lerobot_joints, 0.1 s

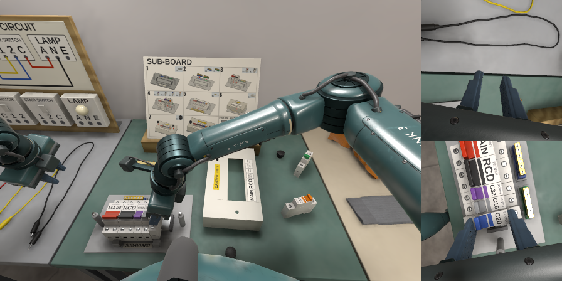R joints 89 11 -106 106 -101 56 16, 355 93 93, 4 34 -94, 99 -12 0, 46. L joints 91 71 -103 111 -113 68 -57, 476 364 123, 34 11 -94, 92 -24 30, 27. Torso joints 455. Base. Head -7 43. Camera 112 -10 538, 73 -9 -68, -13 -99 0
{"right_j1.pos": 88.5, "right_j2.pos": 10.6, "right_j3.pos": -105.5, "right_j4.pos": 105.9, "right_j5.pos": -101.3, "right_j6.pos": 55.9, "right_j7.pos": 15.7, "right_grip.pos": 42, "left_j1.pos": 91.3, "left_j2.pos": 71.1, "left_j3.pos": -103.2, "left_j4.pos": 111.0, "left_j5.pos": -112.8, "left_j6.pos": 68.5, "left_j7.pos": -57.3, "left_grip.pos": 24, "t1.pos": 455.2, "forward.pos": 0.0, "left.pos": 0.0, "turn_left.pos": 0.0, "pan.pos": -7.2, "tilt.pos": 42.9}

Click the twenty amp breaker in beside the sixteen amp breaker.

{"right_j1.pos": 86.9, "right_j2.pos": 10.3, "right_j3.pos": -106.7, "right_j4.pos": 105.0, "right_j5.pos": -103.3, "right_j6.pos": 54.8, "right_j7.pos": 15.9, "right_grip.pos": 33, "left_j1.pos": 91.3, "left_j2.pos": 71.1, "left_j3.pos": -103.2, "left_j4.pos": 111.0, "left_j5.pos": -112.8, "left_j6.pos": 68.5, "left_j7.pos": -57.3, "left_grip.pos": 24, "t1.pos": 455.2, "forward.pos": 0.1, "left.pos": 0.0, "turn_left.pos": 0.0, "pan.pos": -7.3, "tilt.pos": 42.9}
